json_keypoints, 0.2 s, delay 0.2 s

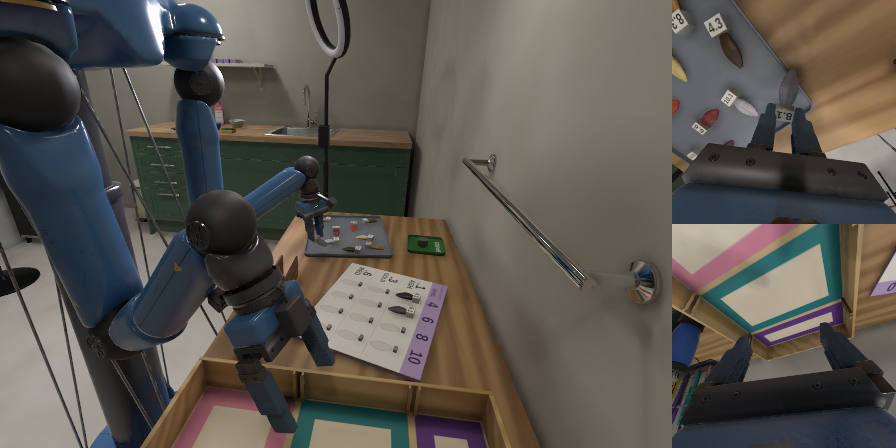R 461 -316 189, 44 -12 -89, 26 97 0, 94. L 331 375 68, 10 6 -99, -67 -73 -11, 25. Base. Camera 539 -617 540, -13 91 -39, 99 15 2
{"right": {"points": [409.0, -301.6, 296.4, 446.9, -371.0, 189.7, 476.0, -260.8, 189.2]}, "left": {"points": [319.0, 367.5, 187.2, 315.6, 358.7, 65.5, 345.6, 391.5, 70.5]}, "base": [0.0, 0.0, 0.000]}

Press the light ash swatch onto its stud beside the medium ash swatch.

{"right": {"points": [409.6, -301.6, 296.2, 447.5, -371.0, 189.4, 476.5, -260.7, 188.9]}, "left": {"points": [380.1, 286.6, 194.2, 380.7, 287.8, 73.2, 411.7, 293.8, 77.6]}, "base": [0.1, -0.1, 0.000]}
